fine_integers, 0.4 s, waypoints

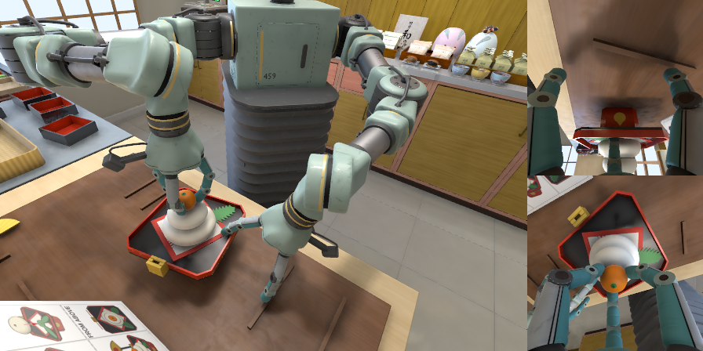R 451 -288 163, 1 -1 -100, -98 18 -1, 33, tips 0 -25 145, 18 14 144, -24 9 145. L 526 -151 60, -20 -33 -92, 98 -8 -19, 142, tips 0 82 147, 71 -41 147, -71 -43 147. Base. Camera 825 -236 515, -75 20 -63, 22 97 5
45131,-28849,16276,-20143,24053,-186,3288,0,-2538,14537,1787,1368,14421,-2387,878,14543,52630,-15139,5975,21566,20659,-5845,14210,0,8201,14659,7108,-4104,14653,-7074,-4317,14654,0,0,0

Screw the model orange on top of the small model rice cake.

44947,-28840,15619,-21862,22525,-38,1743,-200,869,12436,-904,-1539,12321,2023,-764,10942,52638,-15268,5509,21590,20805,-5574,13381,0,8202,14656,7110,-4105,14653,-6668,-3365,14850,4,2,-4
